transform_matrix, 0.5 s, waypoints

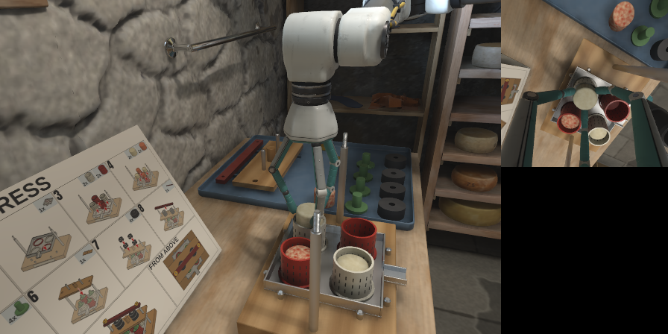R 510 -62 112, 0 0 -100, -100 8 0, 45, tips 0 -27 199, 26 15 199, -26 15 199. Base. Camera 432 450 453, 31 -85 -43, -95 -31 -6
matrix: -0.085 -0.996 -0.001 0.510 -0.996 0.085 -0.001 -0.062 0.001 0.001 -1.000 0.112; gripper: 0.045; thumb: 0.000 -0.027 0.199; index: 0.026 0.015 0.199; middle: -0.026 0.015 0.199
base: 0.000 0.000 0.000

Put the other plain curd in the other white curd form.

matrix: -0.085 -0.996 0.000 0.510 -0.996 0.085 0.000 -0.062 0.000 0.000 -1.000 0.106; gripper: 0.031; thumb: 0.000 -0.026 0.199; index: 0.024 0.014 0.199; middle: -0.024 0.014 0.199
